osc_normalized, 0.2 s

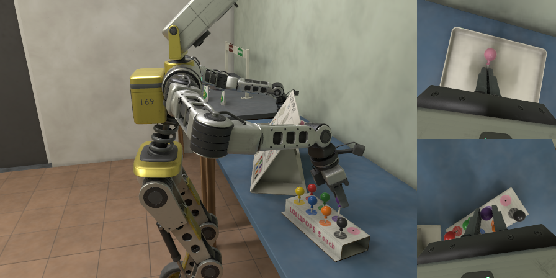R 476 -405 111, 42 0 -91, -1 -100 0, 25. L 585 447 34, 48 8 -88, 17 -99 0, 2. Base. Camera 98 -1196 610, 3 93 -36, 100 -4 -2

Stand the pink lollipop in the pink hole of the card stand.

[-0.002, -0.001, -0.099, 0.000, 0.000, 0.000, 0.61, 0.000, -0.082, 0.215, -0.008, -0.017, -0.029, 1.00, 0.000, 0.000, 0.000]
